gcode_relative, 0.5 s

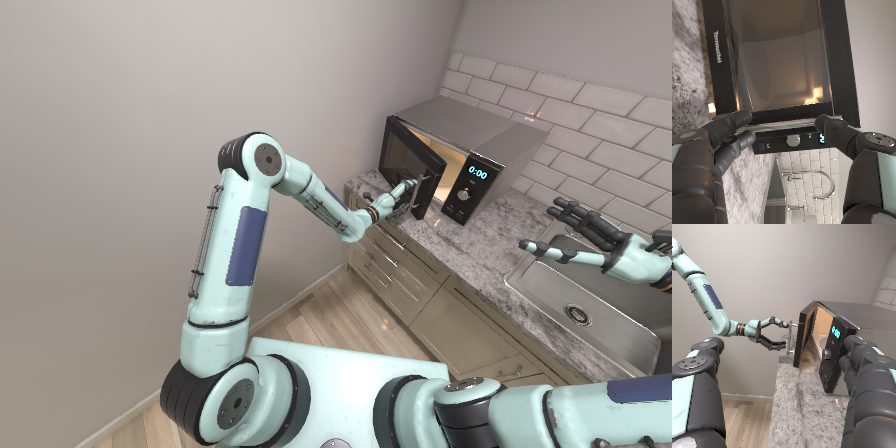R 444 -435 1222, 68 72 -13, 73 -68 1, 152, tips 0 -92 177, 15 90 178, -15 90 178. L 693 -174 1069, 70 -71 -7, -2 -11 99, 82, tips 0 53 177, 15 -51 178, -15 -51 178. Camera 47 9 1619, 65 8 -76, 13 -99 0

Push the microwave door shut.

T2 G91 G1 X33.7 Y-81.4 Z-0.4 A-5.3 B1.2 C-0.2 S81.5
